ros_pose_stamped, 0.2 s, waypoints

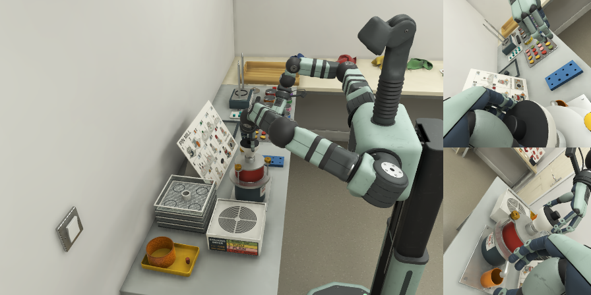R 384 -426 265, 0 1 -100, 37 93 1, 35, tips 13 15 104, 20 63 106, 5 63 105, -8 34 56. L 485 -234 282, -5 -2 -100, -33 94 -1, 74, tips 13 4 105, 17 -83 106, 3 -81 105, -10 -79 102. Base. Camera 303 1048 1118, 19 -81 -55, -98 -20 -5
right_pose: {position: {x: 0.3839, y: -0.4262, z: 0.2654}, orientation: {x: -0.188, y: -0.982, z: -0.004, w: 0.000}}
right_gripper: {position: 0.0353}
right_thumb: {thumb_x: 0.0128, thumb_y: 0.0153, thumb_z: 0.1044}
right_index: {index_x: 0.0201, index_y: 0.0632, index_z: 0.1055}
right_middle: {middle_x: 0.0051, middle_y: 0.0633, middle_z: 0.1051}
right_ring: {ring_x: -0.0084, ring_y: 0.0337, ring_z: 0.0555}
left_pose: {position: {x: 0.4853, y: -0.2337, z: 0.2820}, orientation: {x: 0.167, y: -0.986, z: 0.007, w: 0.026}}
left_gripper: {position: 0.0736}
left_thumb: {thumb_x: 0.0126, thumb_y: 0.0042, thumb_z: 0.1049}
left_index: {index_x: 0.0169, index_y: -0.0831, index_z: 0.1061}
left_middle: {middle_x: 0.0033, middle_y: -0.0809, middle_z: 0.1054}
left_ring: {ring_x: -0.0101, ring_y: -0.0790, ring_z: 0.1020}
base: {forward: 0.0000, left: 0.0000, turn_left: 0.000}

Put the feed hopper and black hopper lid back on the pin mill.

right_pose: {position: {x: 0.3838, y: -0.4263, z: 0.2661}, orientation: {x: -0.188, y: -0.982, z: -0.004, w: 0.001}}
right_gripper: {position: 0.0351}
right_thumb: {thumb_x: 0.0125, thumb_y: 0.0150, thumb_z: 0.1045}
right_index: {index_x: 0.0200, index_y: 0.0629, index_z: 0.1057}
right_middle: {middle_x: 0.0050, middle_y: 0.0632, middle_z: 0.1056}
right_ring: {ring_x: -0.0084, ring_y: 0.0338, ring_z: 0.0547}
left_pose: {position: {x: 0.4853, y: -0.2337, z: 0.2740}, orientation: {x: 0.167, y: -0.986, z: 0.003, w: 0.025}}
left_gripper: {position: 0.0590}
left_thumb: {thumb_x: 0.0138, thumb_y: -0.0127, thumb_z: 0.1068}
left_index: {index_x: 0.0159, index_y: -0.0779, index_z: 0.1072}
left_middle: {middle_x: 0.0038, middle_y: -0.0747, middle_z: 0.1053}
left_ring: {ring_x: -0.0102, ring_y: -0.0785, ring_z: 0.1020}
base: {forward: -0.0001, left: -0.0001, turn_left: 0.000}
